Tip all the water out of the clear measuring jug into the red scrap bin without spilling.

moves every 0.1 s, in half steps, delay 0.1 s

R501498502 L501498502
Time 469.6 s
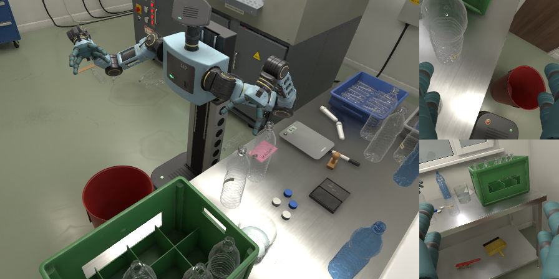C542 R396658520548507413414520454112t519434631i519566631m481566631r481434631e390713612 L542666457452573452414470541112t519566631i519434631m481434631r481566631e598688518

R501496502 L501496502
R502486504e500486500 L502486504e500486500
R502472504e501472502 L502472504e501472502
R502456504e501456502 L502454504e500456500
R502442504e499446498 L502442504e501446497
R501434502e495440496 L501434502e501440493
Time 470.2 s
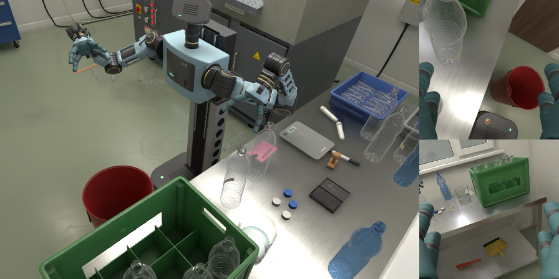C542 R396654520548507413414521454112t519434631i519566631m481566631r481434631e389709612 L542662457452573452414470540112t519566631i519434631m481434631r481566631e598684517

R501436502e495442496 L499438503e499442494
R499442503e497446499 L499444503e500446496
R500450504e501452502 L499450503e500452500
R500452504e501452502 L502450504e501452502
R502454504e503454501 L502452504e499452503
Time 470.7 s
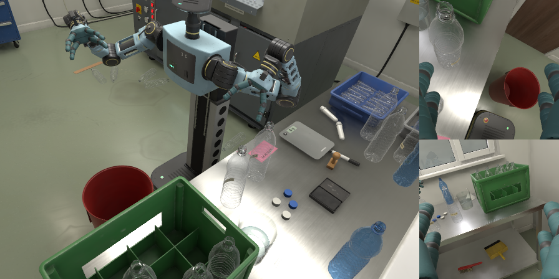C542 R396642520548507413414521454112t519434631i519566631m481566631r481434631e389696611 L542651457452573452414470540112t519566631i519434631m481434631r481566631e598671516

R501448502e500450500 L502448504e501450502
R501448502e500450500 L501448502e500450500
R501448502e500448500 L501448502e500448500
R502448504e500448500 L501448502e500448500
R502450504e501450502 L499450503e501450502
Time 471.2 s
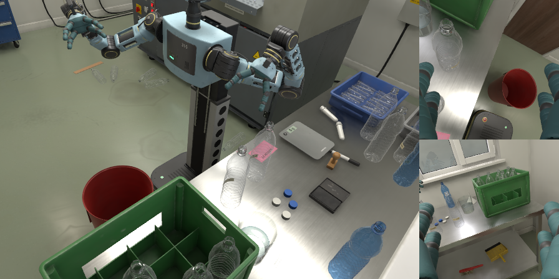C542 R396630520548507413414521454112t519434631i519566631m481566631r481434631e389686611 L542639457452573452414470540112t519566631i519434631m481434631r481566631e598660516

R500452504e501452502 L500452504e499452503
R500460504e505458504 L502460504e499458507
R499472503e506468503 L502472504e500470509
hold
hold
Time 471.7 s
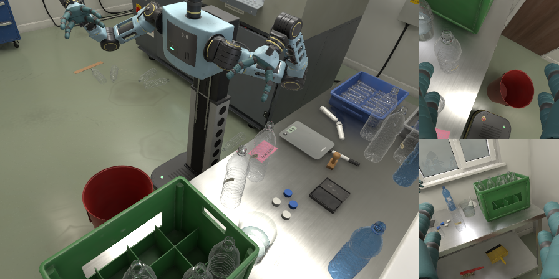C542 R396621520548507413414521454112t519434631i519566631m481566631r481434631e389676612 L542630457452573452414470541112t519566631i519434631m481434631r481566631e598651517

hold
hold
R502498504 Lt500501500i500499500m500499500r500501500
Lt500508496i500492496m500492496r500508496
Lt500518490i500482490m500482490r500518490
Lt500524485i500476485m500476485r500524485
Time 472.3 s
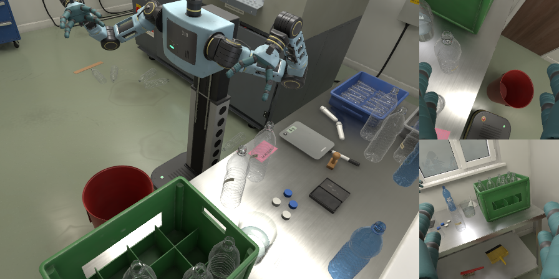C542 R396621520548507413414521454112t519434631i519566631m481566631r481434631e390675612 L542629457452573452414470540112t519569630i519432630m481432630r481568630e598650518

Lt500520486i500479485m500479485r500521485
hold
hold
hold
hold
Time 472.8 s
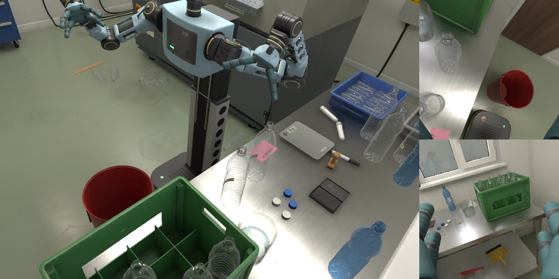C542 R396620520548507413414521454112t519434631i519566631m481566631r481434631e390675612 L542629457452573452414470540112t519595613i519406613m481406613r481594613e598650518

L502504495502498499500t500494504i500505504m500505504r500495504
L502510483504494495500
L500524459510488493500i500505504m500505504r500495504
L500536436514482488500t500499500i500501501m500501501r500499501
L499550414516480487500t500495504i500509507m500509507r500491507
L502560399517478486500t500499501i500503502m500503502r500497502
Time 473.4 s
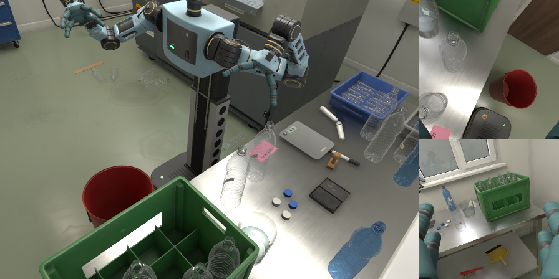C542 R396620520548507413414521454112t519434631i519566631m481566631r481434631e390675612 L542633451457577453410471534112t519587618i519410617m481410617r481590617e598647516

L505568392517478489500t500494504i500507505m500507505r500493505
L507572391515478490500t500489506i500515508m500515508r500485508
L511574394511480492500t500502498i500497497m500497497r500503497e484482445
L513574395508482493500i500494495m500494495r500506495
L516576396506482494500
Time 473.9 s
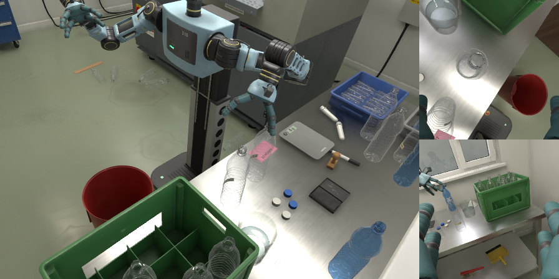C542 R396620520548507413414521454112t519434631i519566631m481566631r481434631e390675612 L543647428471586459404475516112t519579623i519422624m481422624r481578624e596639505

L519576396503482494500
L519576396502482492500
L521576397502480487500
L521574397505476484500
L521574397507472480500
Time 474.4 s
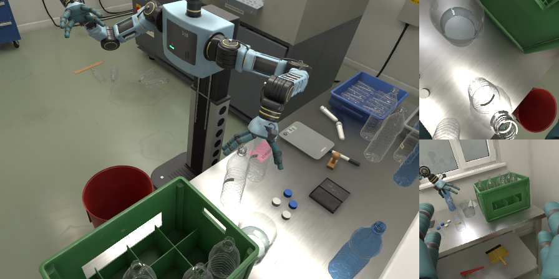C542 R396620520548507413414521454112t519434631i519566631m481566631r481434631e390675612 L547664405480590461402480503112t519585619i519414619m481414619r481586619e590637493

L519568405510472481500
L518560415513474482500
L512544439510478485500
L508530461506484490500
L505514484
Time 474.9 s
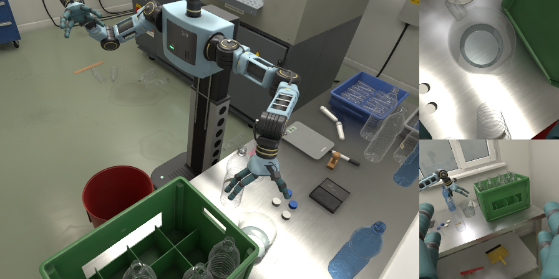C542 R396620519548507413414521454112t519434631i519566631m481566631r481434631e390675612 L552679385499595467402493483112t519585619i519414619m481414619r481586619e576638476

L504504495
hold
hold
L499498503
hold
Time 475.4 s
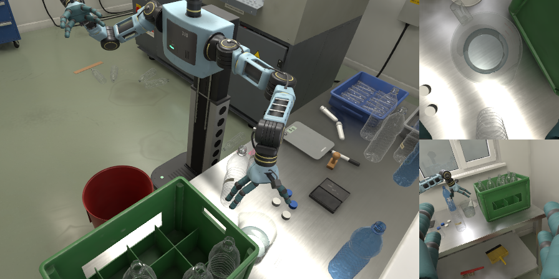C542 R396620520548507413414520454112t519434631i519566631m481566631r481434631e390675612 L553681383502595468402495479112t519585619i519414619m481414619r481586619e573638473

hold
L501496506
L499494507
hold
hold
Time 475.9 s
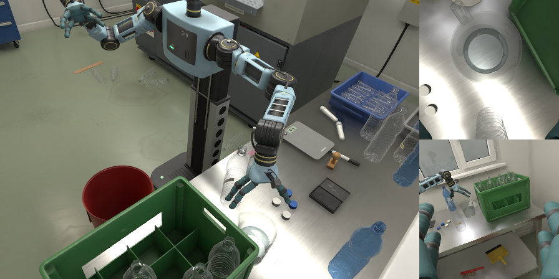C542 R396620520548507413414521454112t519434631i519566631m481566631r481434631e390675612 L553681383502595468402495479112t519585619i519414619m481414619r481586619e573638474

hold
L502504495502498499500
L504514486505494497500
L506536474507492496500
L506556465509490495500
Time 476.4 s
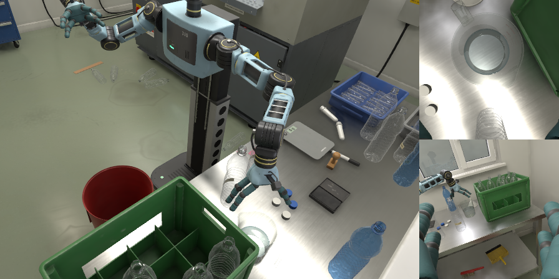C542 R396620520548507413414521454112t519434631i519566631m481566631r481434631e390675612 L553682381503595470403496477112t519585619i519414619m481414619r481586619e572639472

L508572464507490496500
L508576468505492497500
L505572477
L506562485501496497500
L504548491
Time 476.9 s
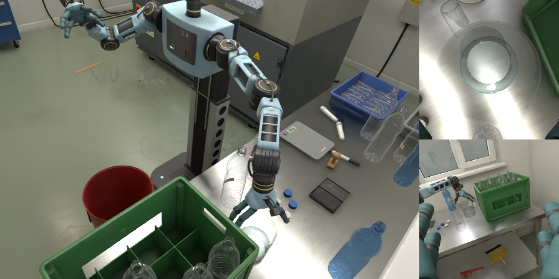C542 R396620519548507413414521454112t519434631i519566631m481566631r481434631e390675612 L554698374507597475404499472112t519585619i519414619m481414619r481586619e559642465

L503534496
L502520499
hold
hold
Lt500494504i500506504m500506504r500494504
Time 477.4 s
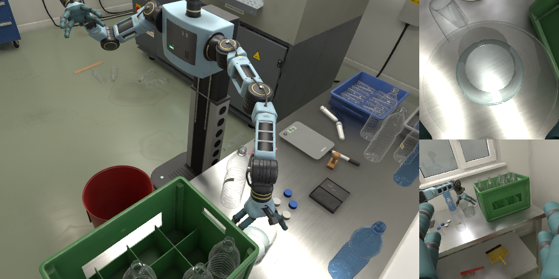C542 R396620520548507413414521454112t519434631i519566631m481566631r481434631e390675612 L555704373508597475404500471112t519585619i519414619m481414619r481586619e554645463

Lt500488508i500512508m500512508r500488508
Lt500488508i500512508m500512508r500488508
Lt500488507i500509505m500509505r500491505
Lt500498501i500514506m500514506r500486506
Li500513505m500513505r500487505
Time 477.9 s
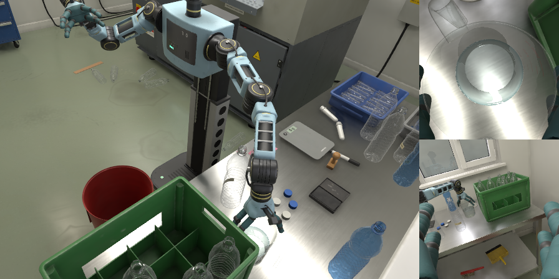C542 R396620520548507413414521454112t519434631i519566631m481566631r481434631e390675612 L555704373508597475404500471112t519573628i519427627m481427627r481573627e554645463

Li500499500
L500498504t500491503i500506502m500503501r500495502
Lt500475507i500530507m500524505r500471506
L500498504t500462508i500554505m500548504r500448504
Lt500460506i500561501m500556500r500442500
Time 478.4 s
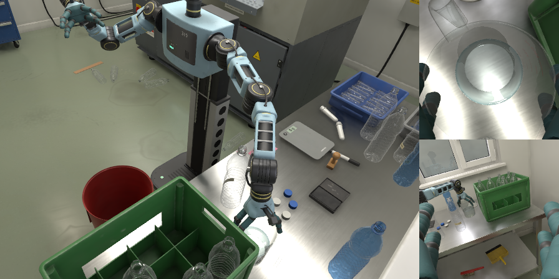C542 R396620520548507413414521454112t519434631i519566631m481566631r481434631e390675612 L555704373508597475404500471112t519570628i519430628m481435630r481566630e554645463

Lt499461506i500561501m500555500r500445500
Li500559502r500447500
hold
hold
L499492503
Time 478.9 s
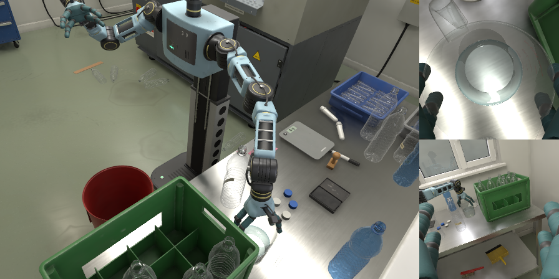C542 R396620520548507413414521454112t519434631i519566631m481566631r481434631e390675612 L555703373508596475404500471112t520568629i519432629m481438630r481562630e554645463

L496480505501502502500
L486460512501506502500
L470438525500512500500
L449420544500522500500
L430408559500530500500
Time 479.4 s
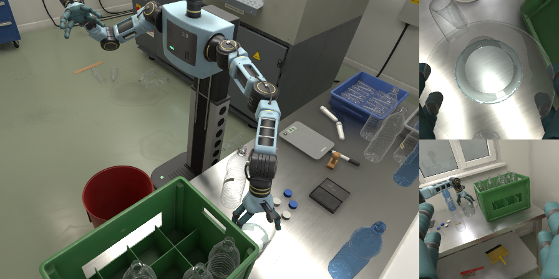C542 R396620519548507413414521454112t519434631i519566631m481566631r481434631e390675612 L552698374507597475403501475112t520567629i519432629m481438630r481562630e558643464

L415412569499536503500i501560502
L407422576501538502500
L404434582501540502500
L402442588500542500500
L403450594501542502500
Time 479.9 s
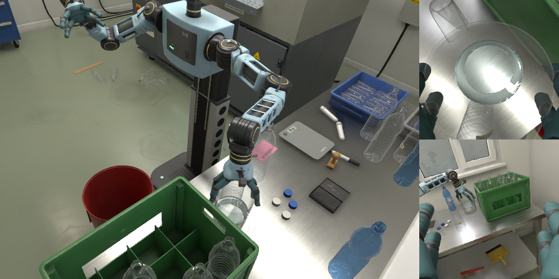C542 R396620520548507413414521454112t519434631i519566631m481566631r481434631e390675612 L535683387501597474400500499112t520568629i519432629m481438630r481562630e568639470

L404458600501542502500
L407470605501540502500
L409480609503540501500
L413494611503538501500i501560501m501553500r501447500
L414504613503538501500
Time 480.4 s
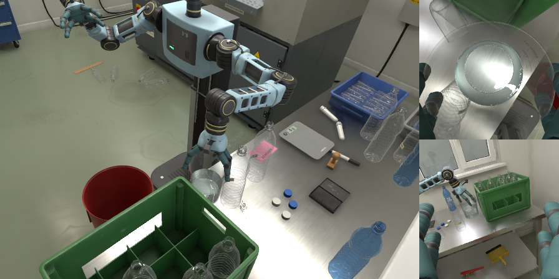C542 R396620520548507413414521454112t519434631i519566631m481566631r481434631e390675612 L513676409492596475405501531112t520567629i519432629m481438630r481562630e573638473

L414518610501538502500
L413526609501540502500
L412538602501540502500i501561501m501553500r501448500
L409544597501542502500i501561501m501553500r501448500
Re499498498 L406552587500542500500i501561501m501553500r501448500e459510470
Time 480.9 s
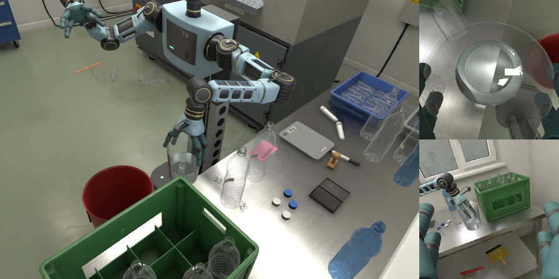C542 R396620520548507413414521454112t519434631i519566631m481566631r481434631e390675612 L494682431486596478418501557112t520568629i519432629m481438630r481562630e573639473

L402556583500544500500i501561501m501553500r501448500
L399560573500544500500i501561501m501552500r501448500
L398562567501546502500i501561501m501552500r501448500
L396564559501546502500i501561501m502552500r502448500
L393564554501546502500i502561501m502552500r502448500
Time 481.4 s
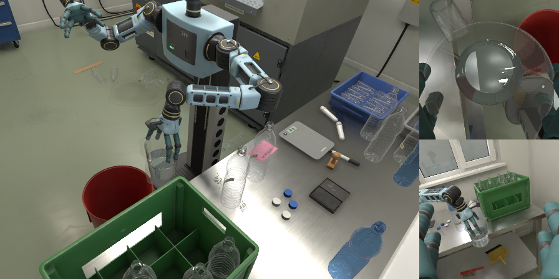C542 R396620520548507413414521454112t519434631i519566631m481566631r481434631e390675612 L473696447480597484440501580112t520567629i519432629m481438630r481562630e562642466

L391566550501548502500i502561501m502552500r502448500
L389566547499548503500i502561501m502552500r502448500
L390566544499548503500i502561501m502552500r502448500
L389566542497548504500i502561501m502552500r502448500e391534493
L389566542497548506500i502561501m502552500r502448500e394534501
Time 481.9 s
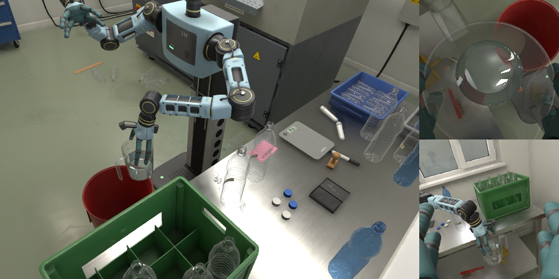C542 R396620520548507413414521454112t519434631i519566631m481566631r481434631e390675612 L451710456476597492468500595112t520567629i519432629m481438630r481562630e541650460

L390568541495546507500i502561501m502552500r502448500e394536510
L392570541496546509500t498461505i502562500m502552500r502448500e396540518
L393570542494544510500i502562500m502552500r502448500e398542526
L394572544495544512500i502562500m502552500r502448500e403544535
L397572545493542517500i502562500m502552500r502448500e407546542
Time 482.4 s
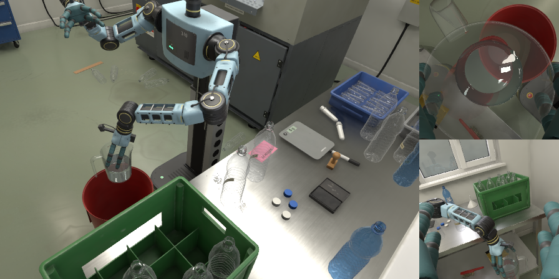C542 R395621520548507413414521454112t519434631i519566631m481566631r481434631e390675612 L425728465471596499506502600112t519567629i519432629m481438630r481562630e518658462

L400574546493540520500i502562500m502552500r502448500e413548550
L402576546493536524500i502562500m502552500r502448500e417550557
L404578550493532529500i502562500m502552500r502449500
L411580553493528533500i502562500m502552500r502449500
L418580554494524540500i502562500m502552500r502449500
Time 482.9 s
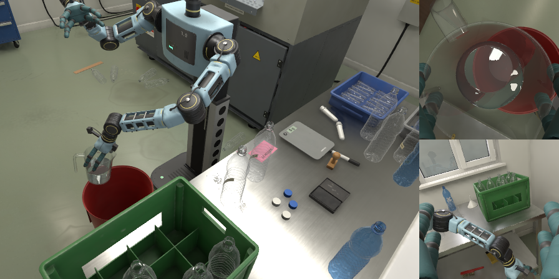C542 R395621520548507413414521454112t519434631i519566631m481566631r481434631e390675613 L403745475458591505533510594112t519567629i519432629m481438630r481562630e500668473

L429576554495518541500i502562500m502552500r502449500
L444564549497510540500i502562500m502552500r502449500
L462548539497504536500i502562500m502552500r502449500
L479532528496500527500i502562500m502552500r502449500
L491518516497500520500i502562500m502552500r502449500
